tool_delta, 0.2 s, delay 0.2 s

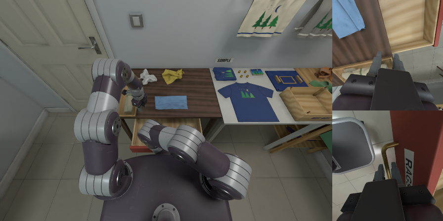R 10 954 224, 0 96 29, 0 -29 96, 21. L -160 723 484, 0 100 1, -43 1 -90, 32. Base. Head 0 57. Camera 1627, 0 84 54, 100 0 0

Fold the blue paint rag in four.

R498502486507499502500 L500500500 B500500500
